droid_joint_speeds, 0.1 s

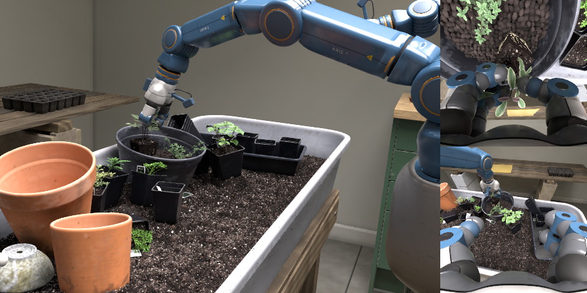R joints 11 31 51 126 9 -21 43, 448 146 406, 55 77 -31, 81 -59 -4, 78, tips 0 -51 116, 15 49 117, -15 49 117. L joints 32 54 3 46 -34 53 -55, 586 579 180, 19 29 -94, -82 58 1, 9, tips 0 16 107, 17 -16 110, -15 -15 108. Torso joints 222. Camera -673 929 455, 89 -39 -25, -39 -92 6

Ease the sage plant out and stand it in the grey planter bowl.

[0.00, 0.00, 0.00, 0.00, 0.00, 0.00, 0.00, 0.32, 0.000, 0.000, 0.000, 0.000, 0.000, 0.000, 0.000, 0.000, 0.000, 0.00, 0.01, 0.00, -0.01, 0.00, 0.01, 0.00, 1.00, 0.000, 0.000, 0.000, 0.000, 0.000, 0.000, 0.000, 0.000, 0.000, 0.000]
